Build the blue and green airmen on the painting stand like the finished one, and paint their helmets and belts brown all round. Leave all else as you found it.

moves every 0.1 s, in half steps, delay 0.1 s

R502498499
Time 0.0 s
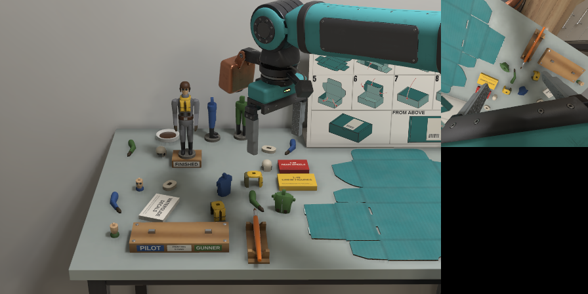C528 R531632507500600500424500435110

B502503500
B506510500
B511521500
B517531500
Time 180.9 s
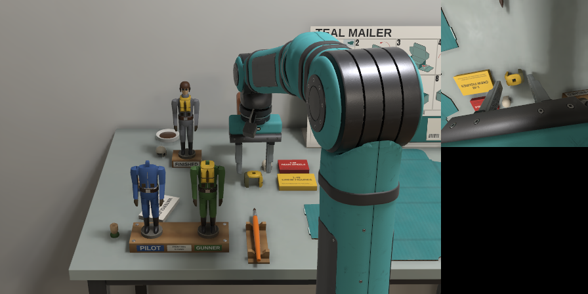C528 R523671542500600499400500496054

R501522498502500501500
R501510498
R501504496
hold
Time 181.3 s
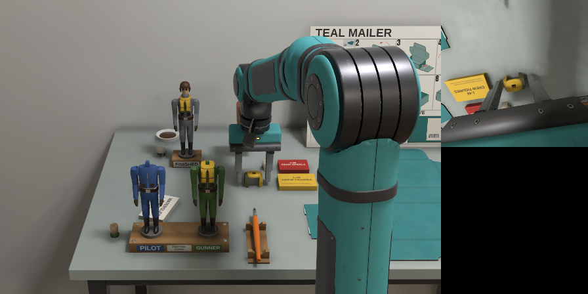C528 R523674542500600500400500496054

hold
R499496498500500500460
R499496498500500500460
R499498498500500500460
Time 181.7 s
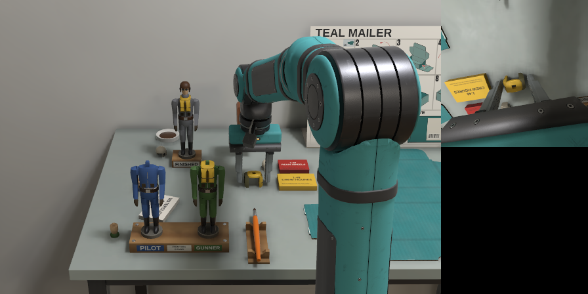C528 R523674542500600500400500496040

R501498498500500500490
R501498498500500500490
R501498498500500500490
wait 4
R492468490500506500506
R479436478500516500500
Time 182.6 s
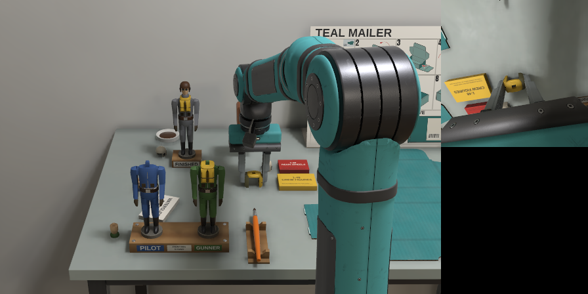C528 R523673542500600500400500497039

R457410453502534501500
R437404433500552500500
R423404419500568500500
R417406415500578500500
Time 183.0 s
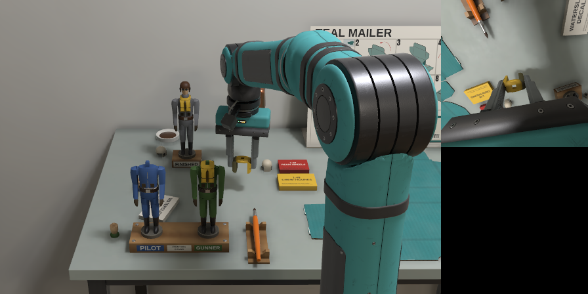C528 R513656531500600500404500527040

R416410413499584502500
R414412412498586501500
R414416410498588501500
R413420410498588501500
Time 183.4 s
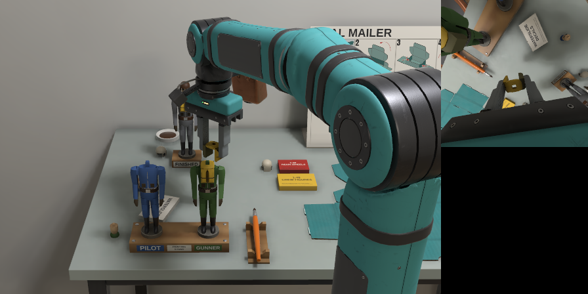C528 R497640516500600501432499574040

R411422407498586501500
R410426405498580501500
R411440407498570501500
R416456413498558501500
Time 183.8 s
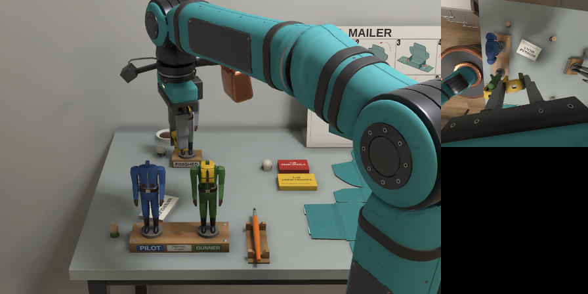C528 R480627498500600501479499598040

R435484435498542501500
R458506457498528501500
R481512480
hold
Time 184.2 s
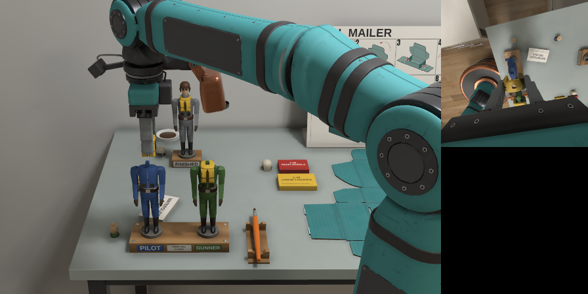C528 R471626489500600500500500600040

R501500498500500500500
hold
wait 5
R501514496
R501528496502502501500
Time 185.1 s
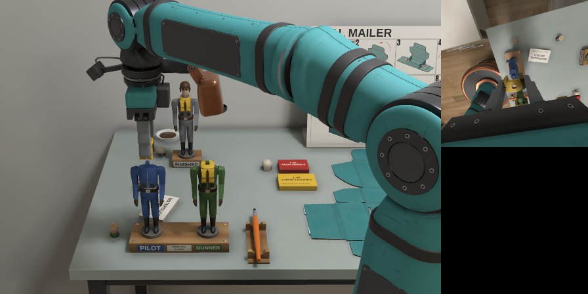C528 R471627489500600500500500600040

R501540498
R501538498
R501534498
R501524498
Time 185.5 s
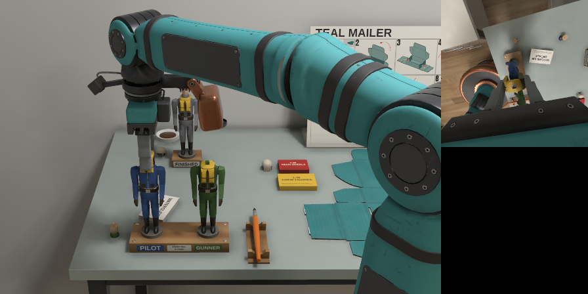C528 R471634489500600501501499600040

R502522499
R502520501
R502514499
hold
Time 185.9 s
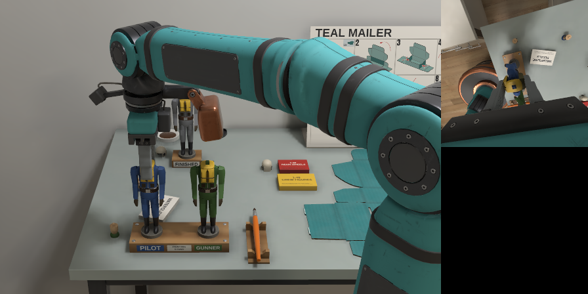C528 R471638489500600501501499600040

hold
R501500498500500500512
hold
hold
hold
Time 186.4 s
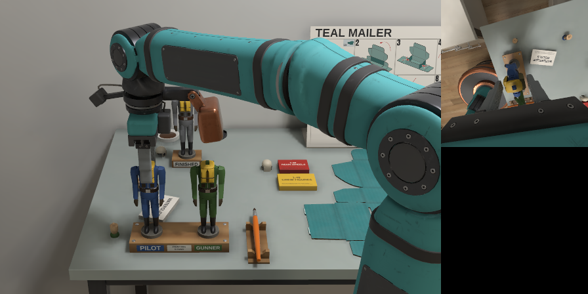C528 R471638489500600501501499600052

R502484499500498500500
R502458499
R490434508498482499500
R469422521498454499500
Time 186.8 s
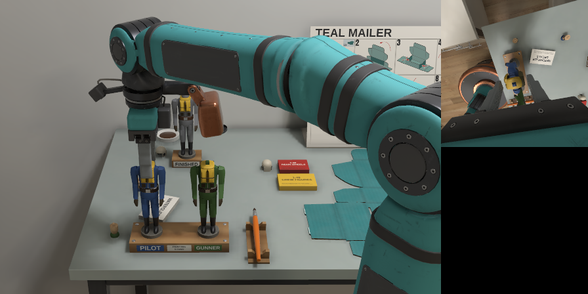C528 R471632489500600500497500600052

R451444534494428500478
R439484541491416502500
R440526538491414502500
R447552529491414504500
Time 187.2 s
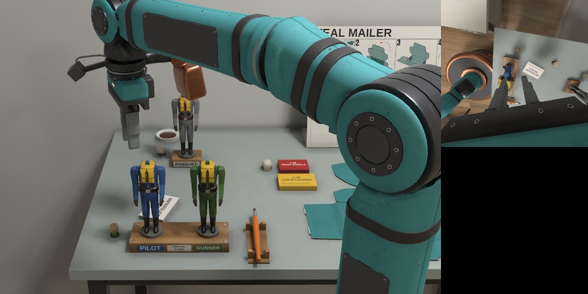C528 R460627496501600495450504586030

R460564516490416506500
R469570508488416507500
R477576502488416507500
R483582495487416509500
